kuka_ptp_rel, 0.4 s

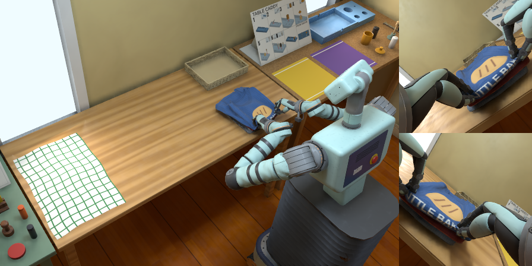R joints 31 35 -39 135 25 -94 88, 468 -83 64, 38 22 -90, 91 7 40, 1, tips 12 31 106, 19 42 105, 4 47 105. L joints 43 33 -54 134 30 -117 116, 453 54 63, 38 -16 -91, -92 -7 -38, 2, tips 14 -31 105, 19 -43 106, 4 -47 105. Torso joints 189. Base. Camera -445 1174 1491, 52 -44 -73, -60 -80 6

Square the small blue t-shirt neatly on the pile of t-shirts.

R: PTP_REL {A1 -0.74, A2 -0.05, A3 -0.46, A4 0.78, A5 -0.72, A6 -0.35, A7 0.27}
R: GRIP(0.0)
L: PTP_REL {A1 -0.55, A2 -0.24, A3 -0.30, A4 0.46, A5 -0.47, A6 -0.48, A7 0.13}
L: GRIP(0.0)
